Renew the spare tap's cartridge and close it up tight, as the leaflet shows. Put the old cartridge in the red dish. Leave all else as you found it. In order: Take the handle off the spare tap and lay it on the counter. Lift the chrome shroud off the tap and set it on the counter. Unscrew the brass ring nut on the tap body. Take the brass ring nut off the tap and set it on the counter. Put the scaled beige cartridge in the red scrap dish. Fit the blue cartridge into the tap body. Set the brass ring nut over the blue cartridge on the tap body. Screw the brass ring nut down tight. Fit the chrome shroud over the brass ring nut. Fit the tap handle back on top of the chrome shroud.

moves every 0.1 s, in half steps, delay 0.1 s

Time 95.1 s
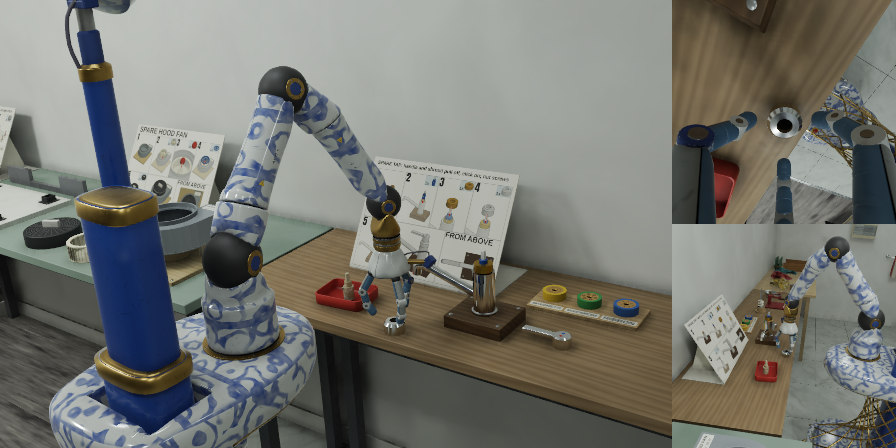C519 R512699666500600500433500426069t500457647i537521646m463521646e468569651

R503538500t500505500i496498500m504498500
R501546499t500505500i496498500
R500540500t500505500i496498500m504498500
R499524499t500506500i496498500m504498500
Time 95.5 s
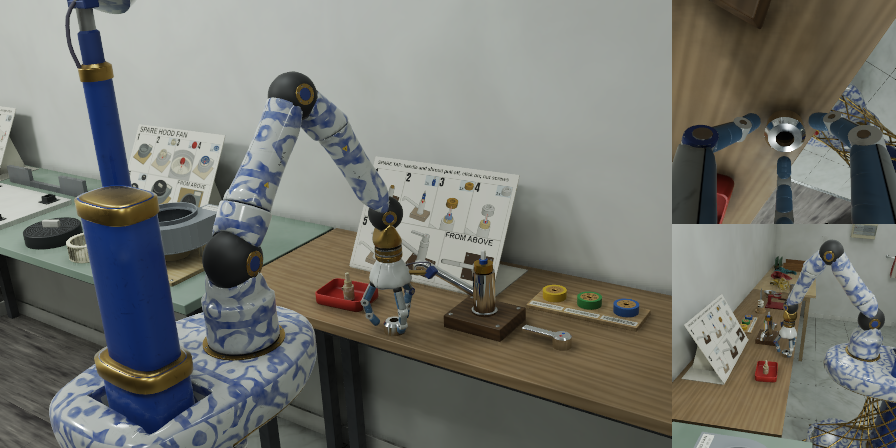C519 R513706666500600500433500426061t500462647i534520647m466520646e472573654

Rt500506500i496498500m504498500
R500500500t500506500i496498500m504498500
Rt500506500i496498500m504498500
Rt500506500i496498500m504498500
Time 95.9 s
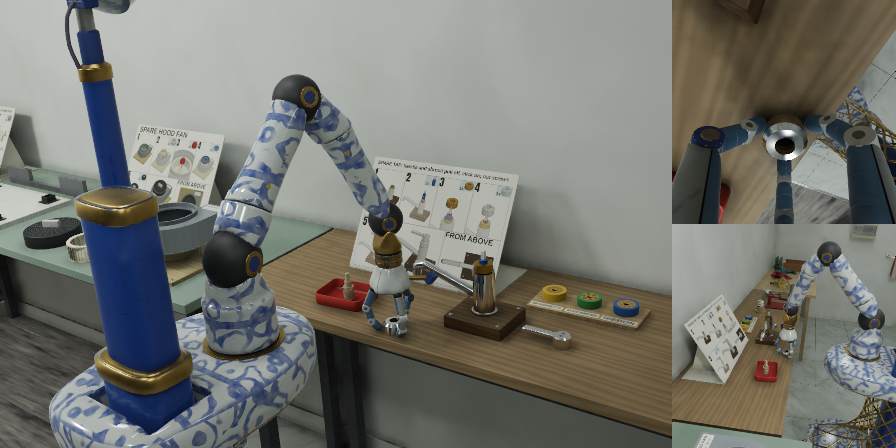C519 R513708666500600500433500426049t500470647i529517647m471517646e474575655

Rt500506500i496498500m503498500
Rt500501500i500499500m500499500
Rt500513494i483490493m516490493
Rt500526487i468481482m531482483
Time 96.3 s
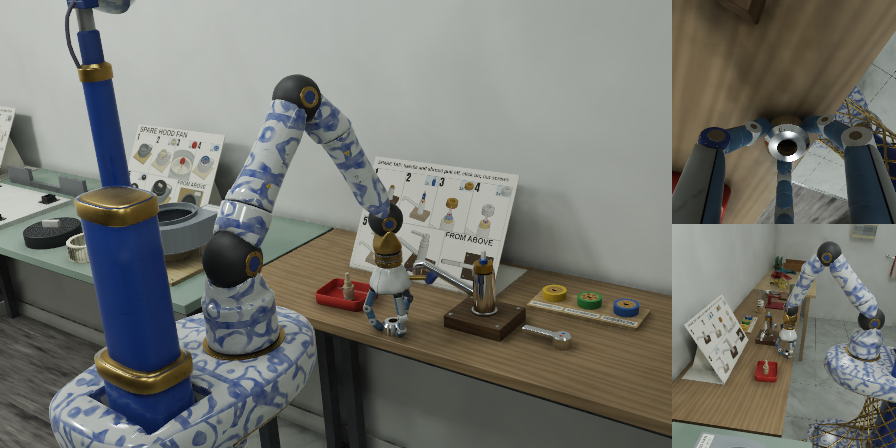C519 R513708666500600500433500426045t500473647i528516647m473516646e474575655

Rt500534480i459476471m540477472
Rt500532481
hold
hold
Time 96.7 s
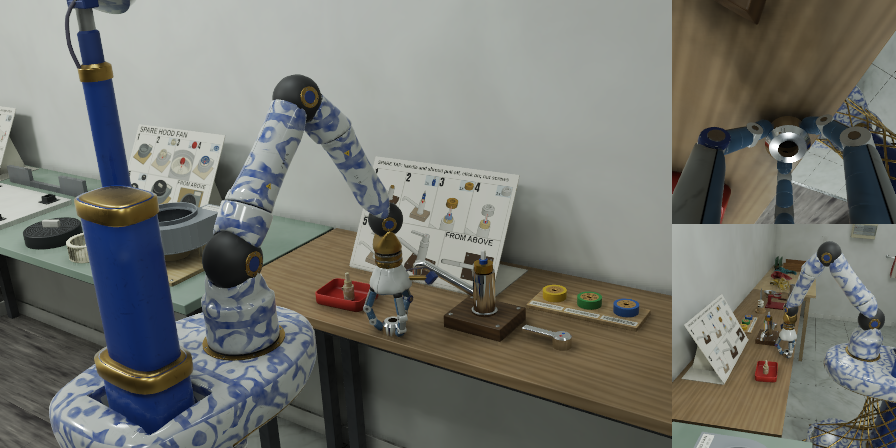C519 R513708666500600500433500426040t500476645i526515646m475515645e474575655

R500484500
R503464500
R511440500503496497500e473466468
R523422500506494491500e465458452
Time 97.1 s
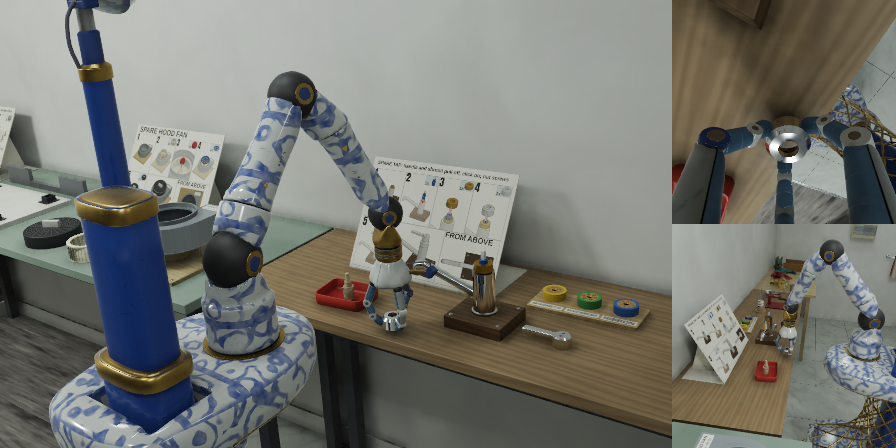C519 R513703666501600500433501426040t500476645i526515646m475516645e472573654

R533408498510492484500
R538404498512490479500
R542402499514488474500
R548404499512488473500
